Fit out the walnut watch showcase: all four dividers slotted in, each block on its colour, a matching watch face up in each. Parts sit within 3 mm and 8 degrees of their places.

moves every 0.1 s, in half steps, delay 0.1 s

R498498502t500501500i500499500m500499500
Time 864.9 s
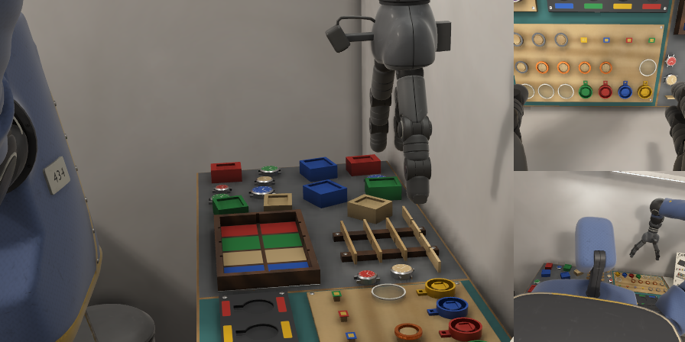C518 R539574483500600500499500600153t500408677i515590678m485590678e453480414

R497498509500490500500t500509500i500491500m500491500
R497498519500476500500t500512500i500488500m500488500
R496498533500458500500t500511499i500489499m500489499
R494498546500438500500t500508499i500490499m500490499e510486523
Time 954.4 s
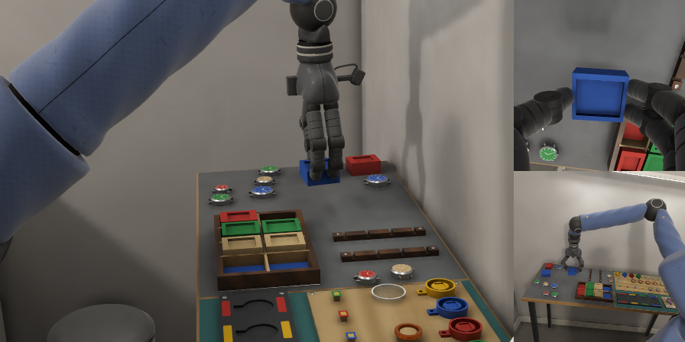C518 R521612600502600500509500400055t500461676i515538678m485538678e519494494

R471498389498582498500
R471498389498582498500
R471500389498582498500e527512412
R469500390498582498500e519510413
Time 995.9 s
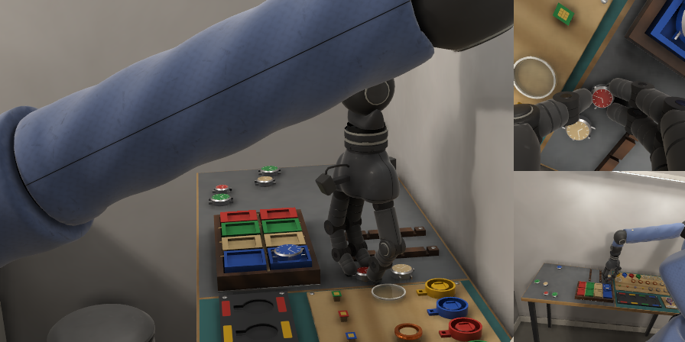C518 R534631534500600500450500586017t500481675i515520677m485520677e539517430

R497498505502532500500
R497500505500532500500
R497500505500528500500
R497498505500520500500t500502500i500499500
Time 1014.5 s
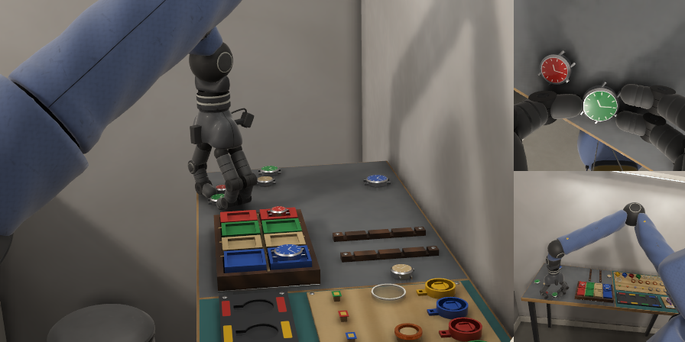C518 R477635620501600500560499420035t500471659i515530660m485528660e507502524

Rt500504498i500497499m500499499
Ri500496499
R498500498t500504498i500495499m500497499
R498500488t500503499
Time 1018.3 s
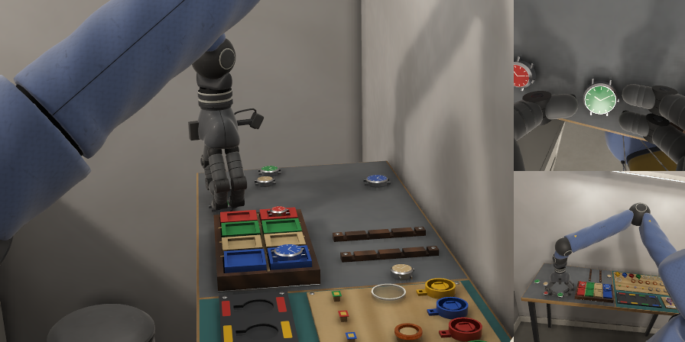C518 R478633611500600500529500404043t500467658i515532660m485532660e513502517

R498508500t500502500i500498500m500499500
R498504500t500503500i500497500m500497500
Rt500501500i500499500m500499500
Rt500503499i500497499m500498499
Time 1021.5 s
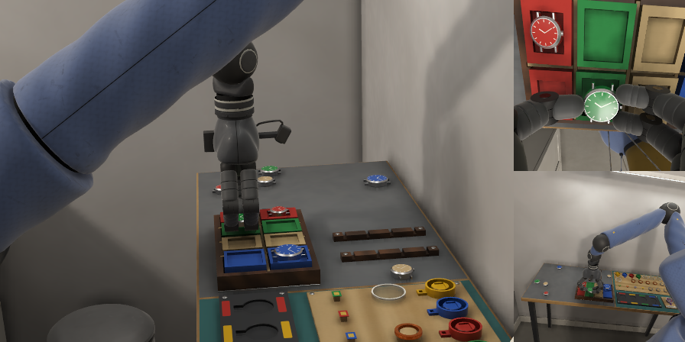C518 R488626567500600500506500400029t500474658i515525659m485525659e527497474

R498504502i500497500m500498500
Rt500501500i500499500m500499500
Rt500499500i500501500m500501500
Rt500498500i500502500m500502500
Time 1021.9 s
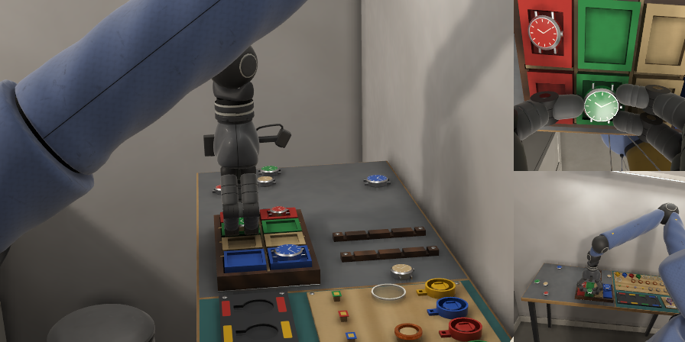C518 R488627567500600500506500400030t500473659i515526660m485525660e528498475

Rt500497500i500503500m500503500
Rt500497500i500502500
hold
Ri500501500
hold
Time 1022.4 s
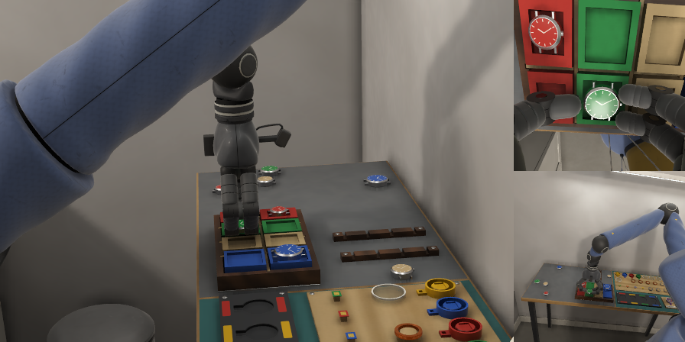C518 R488627567500600500506500400036t500470658i515528660m485528660e527498475

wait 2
R495478507
R493462519500502500500t500503500i500497500m500497500
R488466559500506500500i500498500m500499500e479486544
R481480601500510500500i500498500m500498500e471494588
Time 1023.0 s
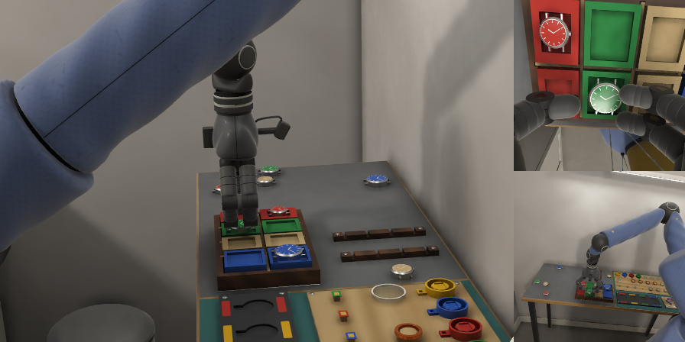C518 R488623569500600500506500400036t500470658i515528660m485528660e526496475

R479492623500512500500e466504609
R477498626500512500500i500499500
R479498623502512500500i500499500m500499500
R477498622502512500500t500503499i500497499m500498499
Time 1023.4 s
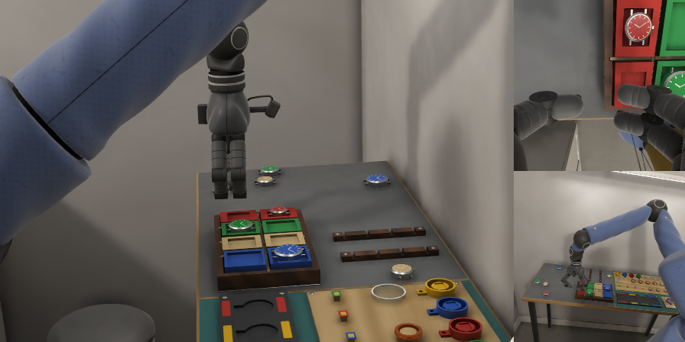C518 R484621594500600499498499400032t500472658i515526660m485526660e519495497

R477500624502512498500t500500501i500500501m500500501e453520606
R479508621502512498500t500499500i500501500e449524604
R480522607502510500500m500501500e459534590
R485536586502508500500
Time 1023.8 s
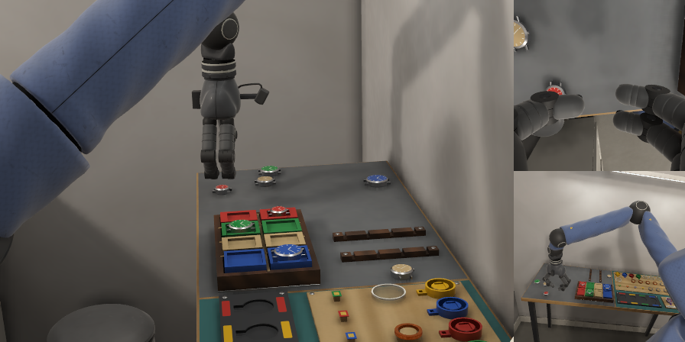C518 R480621621500600499488499401030t500473659i515525660m485526660e508500521

R491540552
R496536523504502497500
R499520504
R500504500
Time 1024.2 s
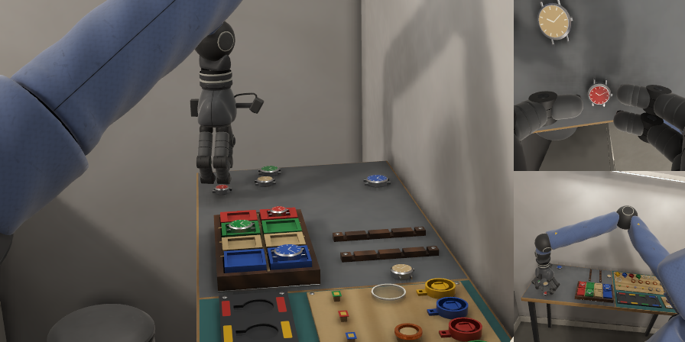C518 R478630634500600499485499401032t500472658i515526660m485526660e503507533

hold
hold
R498512500
R496522499500502500500
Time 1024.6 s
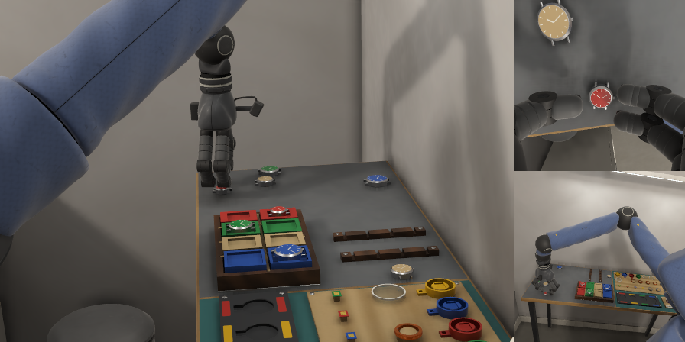C518 R478631634500600500485500401032t500472658i515526660m485526660e504508533

R496524499
R498516500t500504500i500496500m500496500
R498508500t500502500i500499500m500499500
R498504500t500503500i500497500m500498500
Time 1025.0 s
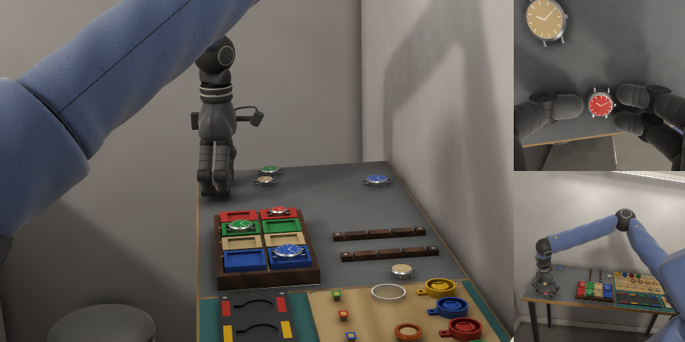C518 R478635634500600500484500401030t500473658i515526660m485525660e505510534

Rt500501500i500499500
Rt500502499i500498499m500498499
Rt500504498i500497499m500497499
Rm500497499
hold
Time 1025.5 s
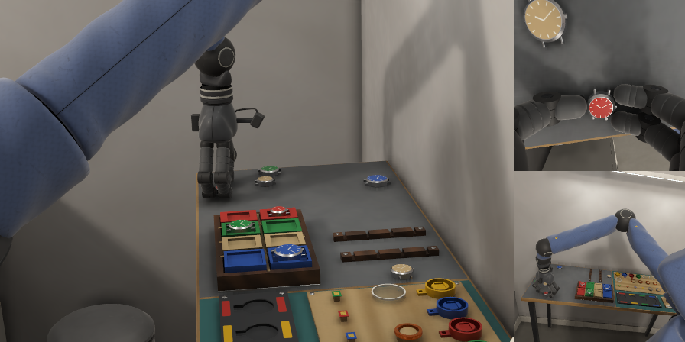C518 R478636634500600500484500401022t500477657i515522659m485522659e505511534

R496498501t500502500i500498500m500498500
Ri500498500m500498500
Rt500502500i500498500m500498500
Rt500503500i500497500m500497500
hold
R498498500t500503499
R498494500i500497499m500497499
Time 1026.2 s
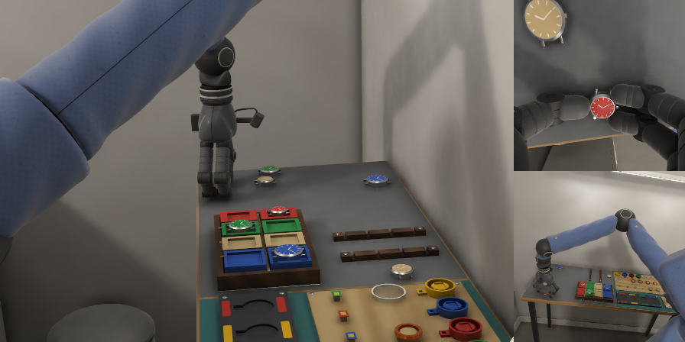C518 R478636634500600500484500401019t500479657i515521659m485520659e505511534

R498478500t500503499
R499456496i500496499
R502432477500496500500m500497499
R506424452500494500500e505450448
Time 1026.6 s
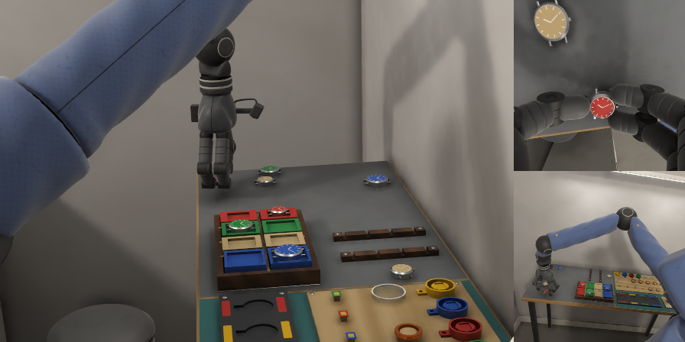C518 R478630633500600500484500401018t500479658i515520659m485520659e505508533

R513444423500490500500e524454427
R517470398498488500500e540470414
R521488387498486500500e547482409
R521496387498486500500e547486407
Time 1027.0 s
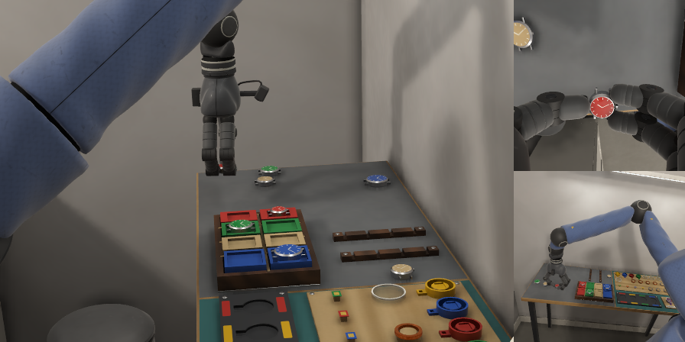C518 R481620614500600500492500400018t500479658i515520659m485520659e510498517

R519498387498486500500e543488407
R517500387498486500500t500504498m500497499e538492406
R515506398498488500500e534498415
R514512418498490500500e529504434
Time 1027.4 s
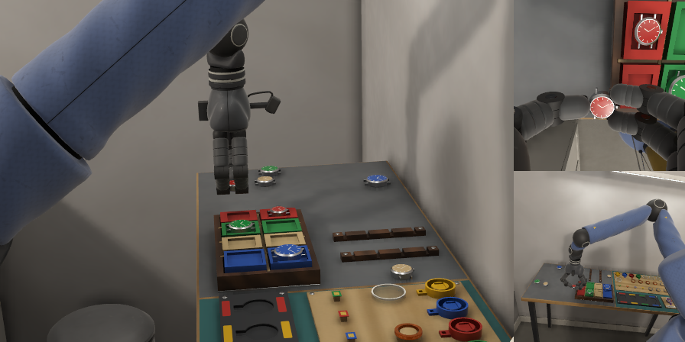C518 R485620590500600501503501400018t500479658i515520659m485520659e519495495

R508520454498494500500e521512468
R501526484e514516498
R498518498
R498504500498500500500
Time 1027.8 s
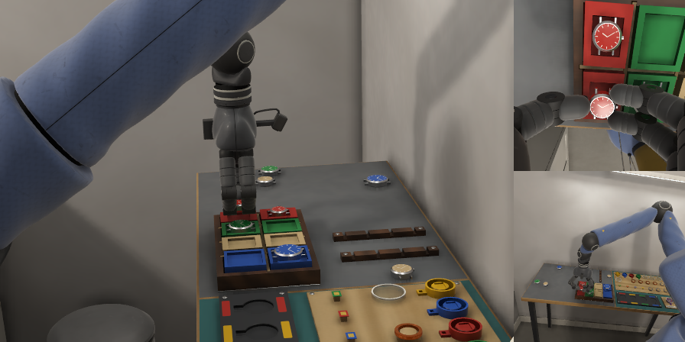C518 R487625581500600501507501400018t500479658i515520659m485520659e524496486

R498498498
hold
hold
R496504501
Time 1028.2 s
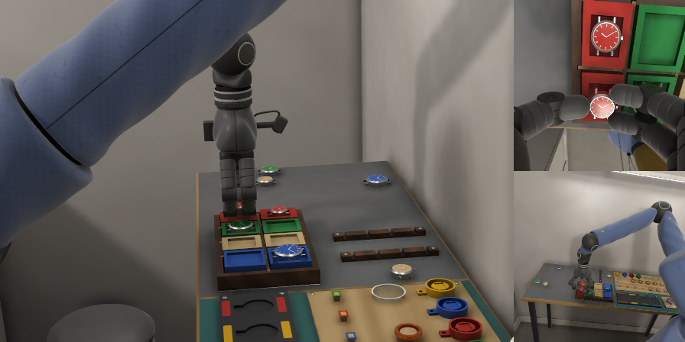C518 R487625581500600500507500400018t500479658i515520659m485520659e524496486

R496508499
R498508498
R498504500i500497499
Rt500501500i500499500m500499500
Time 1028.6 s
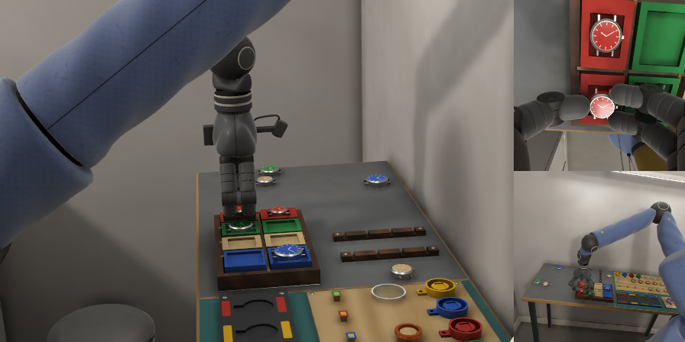C518 R487627581500600500507500400018t500479658i515520659m485520659e524497487

Rt500499500i500501500m500501500
Rt500498500i500502500m500502500
Rt500498500i500502500m500503500
Ri500502500m500502500
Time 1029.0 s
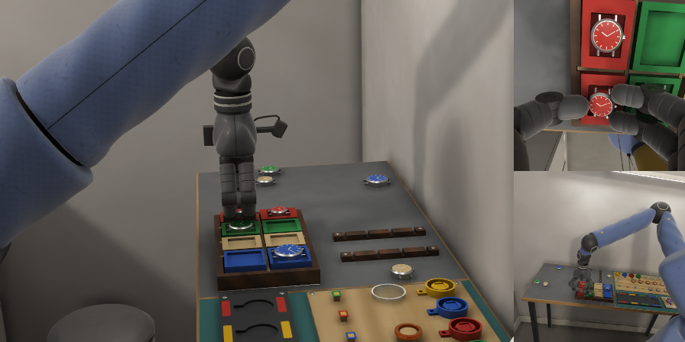C518 R487627581500600500507500400021t500478658i515521659m485521659e524498487

Rt500499500i500502500m500501500
hold
hold
Ri500501500
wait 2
R500478498500502500500
R508462490500508500500t500496500i500505501m500504500
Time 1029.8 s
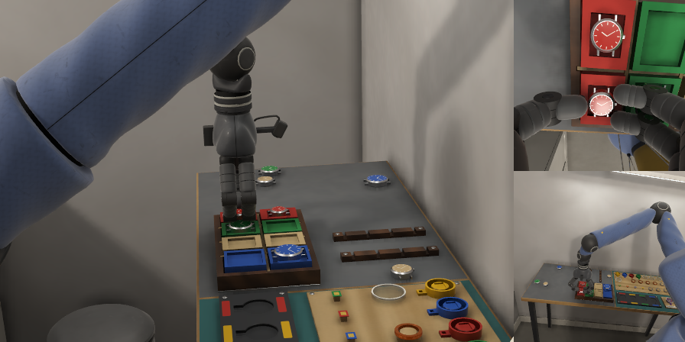C518 R487627581500600500507500400024t500477658i515523659m485523660e524498487

R541464466500530500500t500494500i500506500m500505500
R574478445500552500500i500505500m500505500e526508418
R592488433500562500500i500502500e529516408
R594494431500566498500e529522410
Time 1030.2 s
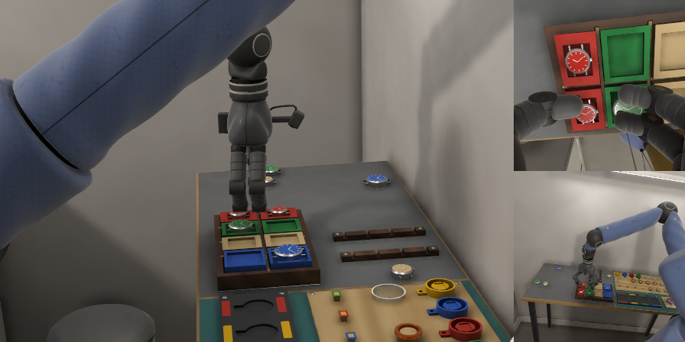C518 R496621574500600500485500401034t500471658i515528660m485527660e527497475

R593496429498566498500t500499501e529526412
R595498429498566498500e526528414
R596498431498566498500e520528415
R596498431498566498500e516528418
